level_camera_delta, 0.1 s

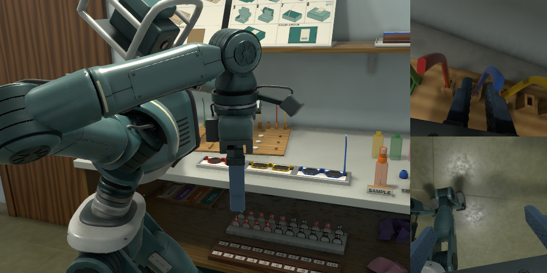R 38 278 597, 0 100 0, -7 0 -100, 110. L 182 501 1790, 20 67 72, 96 0 -26, 18. Base. Camera 1365, -1 31 95, 100 5 0

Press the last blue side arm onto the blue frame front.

L501504504 B500500500
